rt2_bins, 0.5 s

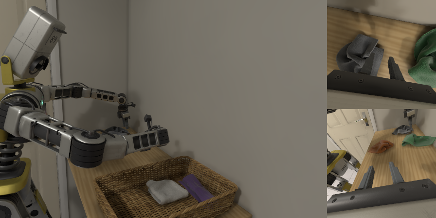R 453 -149 185, -26 89 -38, 96 28 0, 40. L 589 415 87, 19 16 -97, 7 -99 -15, 37. Base. Camera 181 -1028 532, 43 88 -21, 90 -43 4

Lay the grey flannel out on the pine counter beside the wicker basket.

0 128 128 128 128 128 128 163 132 131 101 123 126 141 170 128 128 128
